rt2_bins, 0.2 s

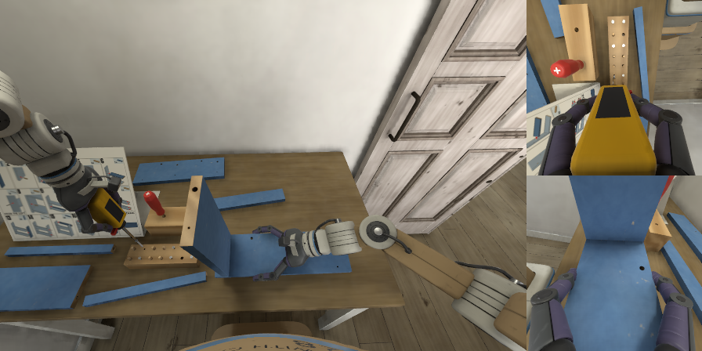R 325 6 87, 9 84 -54, 99 0 17, 103, tips 0 -60 147, 0 59 147. L 370 349 225, 0 -3 -100, -100 0 0, 35, tips 0 26 145, 0 -25 146. Base. Camera 95 -1 671, 66 -2 -75, -4 -100 0

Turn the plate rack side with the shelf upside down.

0 157 128 148 128 89 128 78 128 128 128 128 128 128 128 128 128 128 128 128 215 128 128 128 128 128 128 128 128 128
